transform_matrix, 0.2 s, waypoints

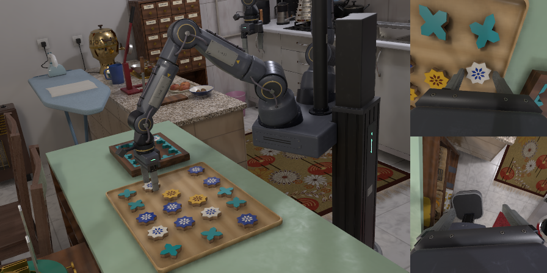R 396 -202 317, 0 0 -100, 0 -100 0, 110. L 308 593 27, 0 0 -100, 94 -33 0, 67. Base. Camera -731 1443 694, 62 -69 -36, -77 -63 -11
right matrix: 1.000 -0.001 -0.002 0.396 -0.001 -1.000 -0.001 -0.202 -0.002 0.001 -1.000 0.317; gripper: 0.110
left matrix: 0.329 0.944 0.001 0.308 0.944 -0.329 0.003 0.593 0.003 0.000 -1.000 0.027; gripper: 0.067
base: 0.000 0.000 0.000

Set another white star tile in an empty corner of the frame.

right matrix: 1.000 -0.001 -0.001 0.396 -0.001 -1.000 0.000 -0.202 -0.001 0.000 -1.000 0.317
left matrix: 0.327 0.945 0.001 0.307 0.945 -0.327 0.003 0.593 0.003 0.000 -1.000 0.027; gripper: 0.063
